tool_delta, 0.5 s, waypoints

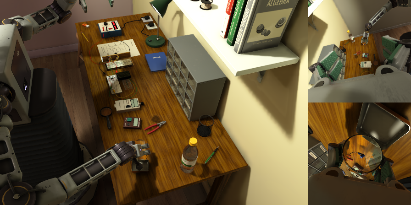R -43 1075 667, 27 80 54, -93 36 -7, 71. L -235 559 1101, 37 52 -77, -91 3 -41, 112. Camera 1128, 2 73 68, 100 -2 0

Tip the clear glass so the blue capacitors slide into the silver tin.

R503499497503491503484 L500500500
